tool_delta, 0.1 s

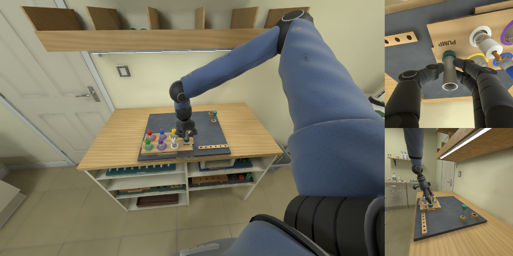R -39 577 589, 1 94 34, -99 -3 12, 17, tips 0 -21 176, 15 18 177, -15 19 178. Base. Head -20 41. Camera 672, 0 66 75, 100 0 0

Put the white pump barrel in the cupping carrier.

R500500501500500499498t500499500i500501500m500501500
